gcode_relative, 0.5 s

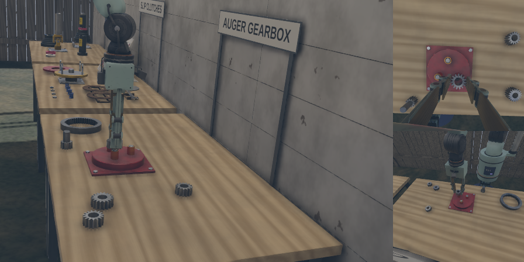R 643 -254 102, 0 -1 -100, -8 -100 2, 49. Camera 393 -1559 546, 35 89 -29, 93 -34 10

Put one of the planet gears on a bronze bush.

G91 G1 X0.7 Y2.9 Z-1.3 A0.0 B0.1 C-0.5 S39.1
